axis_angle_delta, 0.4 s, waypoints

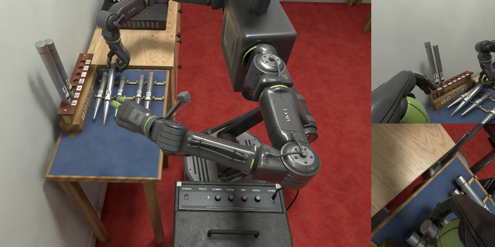R 548 -139 868, 53 7 -84, -84 -2 -53, 21, tips 15 28 124, 24 64 126, 6 64 126, -10 40 61, -21 39 55. L 442 276 1050, 14 -63 -76, -82 36 -45, 69, tips 15 -5 124, 24 -88 126, 6 -89 125, -10 -40 66, -21 -39 60. Base. Camera 356 858 1717, -8 -61 -79, -99 11 1

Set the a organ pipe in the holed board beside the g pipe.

right position: 2.3 2.0 5.6; rotation: -0.87 -0.26 0.43 16.4; gripper: 0.6; thumb: 0.2 2.1 -0.7; index: -0.2 -1.2 -0.3; middle: -0.1 -1.1 -0.4; ring: 0.0 0.1 -0.4; little: 0.0 0.1 -0.3
left position: 0.0 0.0 0.0; gripper: 6.9; thumb: 0.0 0.0 0.0; middle: 0.0 0.0 0.0; ring: 0.0 0.0 0.0; little: 0.0 0.0 0.0
